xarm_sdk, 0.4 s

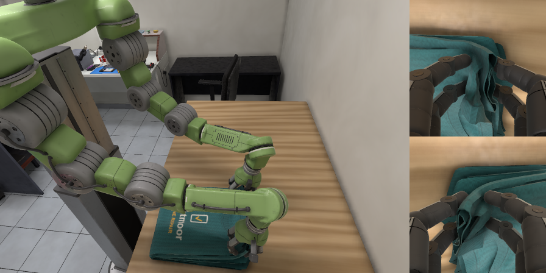R 546 -140 70, -23 -4 -97, -96 -18 24, 17, tips 18 -18 147, 18 15 146, -18 16 146, -18 -16 146. L 508 59 69, -23 -4 -97, 96 17 -24, 17, tips 18 17 146, 18 -16 146, -18 -16 146, -18 17 146. Base. Camera 575 -470 809, -26 72 -64, 96 28 -7
right.set_servo_cartesian([546.2, -139.7, 69.8, 166.3, 0.2, -79.6])
right.set_gripper_position(114)
right.move_thumb(18.4, -17.6, 146.5)
right.move_index(18.4, 15.2, 145.8)
right.move_middle(-18.4, 16.0, 146.2)
right.move_ring(-18.4, -16.3, 145.9)
left.set_servo_cartesian([508.4, 58.6, 68.9, -166.4, -0.2, 100.2])
left.set_gripper_position(112)
left.move_thumb(18.0, 17.0, 146.5)
left.move_index(18.4, -15.7, 146.3)
left.move_middle(-18.4, -15.6, 146.4)
left.move_ring(-18.4, 16.8, 146.1)
base.move(0.0, 0.0, 0.0)

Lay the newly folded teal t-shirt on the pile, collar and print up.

right.set_servo_cartesian([553.1, -138.0, 69.5, 167.6, 0.1, -79.6])
right.set_gripper_position(113)
right.move_index(18.4, 14.4, 145.9)
right.move_middle(-18.4, 15.7, 146.1)
right.move_ring(-18.4, -16.2, 145.8)
left.set_servo_cartesian([515.5, 60.3, 69.0, -167.6, -0.1, 100.2])
left.set_gripper_position(107)
left.move_thumb(18.0, 16.7, 146.4)
left.move_index(18.4, -14.8, 145.7)
left.move_middle(-18.4, -14.2, 145.7)
left.move_ring(-18.4, 16.3, 146.0)
base.move(0.1, -0.1, 0.0)
